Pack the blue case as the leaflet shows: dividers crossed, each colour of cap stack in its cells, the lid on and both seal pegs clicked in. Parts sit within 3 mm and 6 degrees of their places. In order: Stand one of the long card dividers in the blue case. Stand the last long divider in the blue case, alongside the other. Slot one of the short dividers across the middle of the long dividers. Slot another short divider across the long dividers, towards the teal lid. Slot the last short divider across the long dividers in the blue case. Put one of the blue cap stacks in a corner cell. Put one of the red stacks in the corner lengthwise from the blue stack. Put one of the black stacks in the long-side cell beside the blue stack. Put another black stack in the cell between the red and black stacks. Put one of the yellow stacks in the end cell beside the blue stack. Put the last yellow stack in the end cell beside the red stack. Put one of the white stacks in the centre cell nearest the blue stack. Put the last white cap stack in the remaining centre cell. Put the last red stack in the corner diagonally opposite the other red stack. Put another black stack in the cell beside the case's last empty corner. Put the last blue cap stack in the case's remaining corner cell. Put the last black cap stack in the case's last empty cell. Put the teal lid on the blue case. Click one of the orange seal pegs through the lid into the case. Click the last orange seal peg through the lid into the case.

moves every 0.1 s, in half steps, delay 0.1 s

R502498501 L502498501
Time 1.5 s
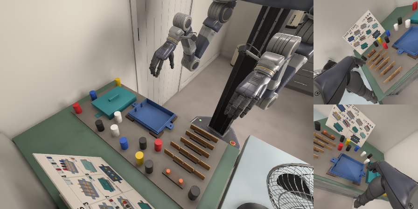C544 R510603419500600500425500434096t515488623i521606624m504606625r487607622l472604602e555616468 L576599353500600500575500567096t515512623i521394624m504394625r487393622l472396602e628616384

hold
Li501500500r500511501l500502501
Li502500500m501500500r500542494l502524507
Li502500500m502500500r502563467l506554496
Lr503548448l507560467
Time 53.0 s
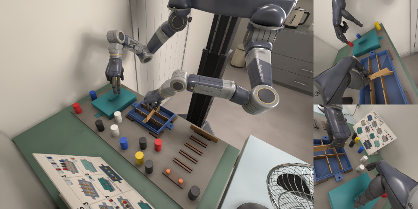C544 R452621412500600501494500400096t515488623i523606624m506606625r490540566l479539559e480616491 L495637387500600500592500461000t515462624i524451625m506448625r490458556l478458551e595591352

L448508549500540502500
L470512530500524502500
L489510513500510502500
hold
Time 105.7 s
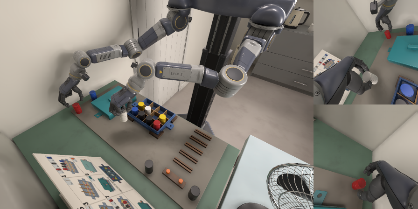C544 R390640398501600500420500440056t515511624i524582625m507582625r490540566l479539560e466596469 L465623368500600500595501531027t515474624i523432625m506432625r490459557l478458551e568578360

L619500560501518498500i498512497
L614510557501518498500e580528475
L603530554501516498500m500510497e574532484
L577546539501512498500e558536494
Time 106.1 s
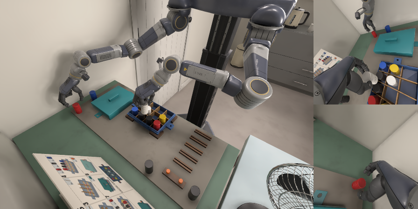C544 R390640398501600500420500440056t515511624i524582625m507582625r490540566l479539560e466596469 L489624380499600500598501518027t515474624i523432625m506432625r490457556l478458551e587583351

L540552521e533532502
L512540507
L502520501500502500500t502480494i499511497
hold
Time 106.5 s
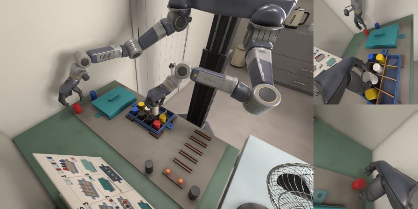C544 R390640398501600500420500440056t515511624i524582625m507582625r490540566l479539560e466596469 L499633385500600500599500513027t515474624i523432625m506432625r490457556l478458551e595590351

L502498501500500500500
L502498501
Lt502481495m500509497
hold
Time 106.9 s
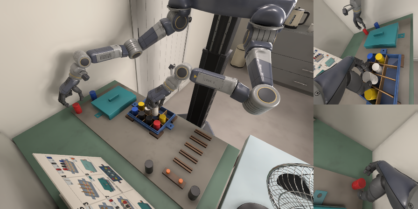C544 R390640398500600500420500440056t515511624i524582625m507582625r490540566l479539560e466596469 L499634385500600500599500512027t515474624i524432625m506432625r490457556l478458551e595590351

hold
hold
Lt502482495i498510497m500508497
L502498500
hold
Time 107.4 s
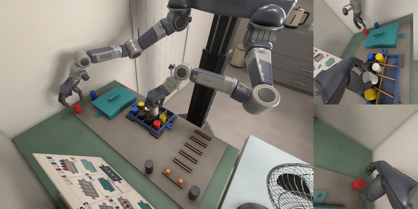C544 R390640398501600500420500440056t515511624i524582625m507582625r490540566l479539560e466596469 L499634385500600500599500512027t515474624i523432625m506432625r490457556l478458551e595590351

hold
Lt502481494m500509497
hold
Rt500504500i500497500m500496500 L502500501
R502508501t500513500i500488500m500488500 L502506500t503480494i499511497
R500520502i500488500m500488500 L504514499500500502500t503479494m500510497
R502526501t500511500i500489500m500489500 L504526499i499512497
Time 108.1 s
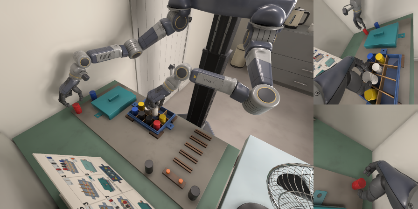C544 R389641398501600500420500440046t515516624i524577626m507577626r490540566l479539560e466597469 L499635385500600500599500512027t515474624i523432625m506432625r490457556l478458551e595590352

R502524501t500502500 L504534501
R502516501t500499500m500499500 L504534501500500502500
Rt500510498i499495499m500494498r500500499l500501499 L504532499t502480494i498511497m500509497
Rt502524493i498490497m499489495r500500497l501500498 L502524500
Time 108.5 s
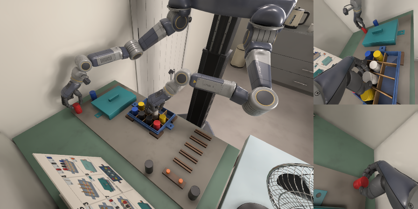C544 R389646398501600500420500440030t515522624i524567626m507568626r490540566l479539560e467598468 L499641385499600501599501512027t516474624i524432625m506433625r490457556l478458551e597594353

Rt503530490i498487496m499486494l501500497 L502514501t501482495i498510497m500508497
Rt502525492i498488496m499488495r500500497l501500497 L502506501
Rt501520494i499490497m500489496r500500497
Rt501515496i499492498m500491497r500500497l500500498
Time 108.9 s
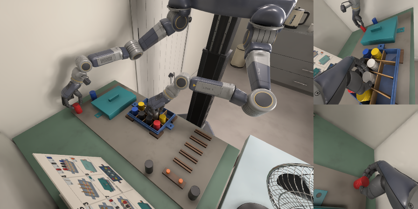C544 R389646398501600500420500440026t515525624i524566625m506567625r490540563l479539557e467598468 L499645385499600501599501512027t516474624i523432625m506432625r490457556l478458551e598597354

Rt501513497i499493498m500492498r500500497l500500498 Lt502480494i499511497m500509497
Rt501512497m500493498l500500498
Ri499494498r500501497l500501498
Rt501512498i500495499m500494498l500501498
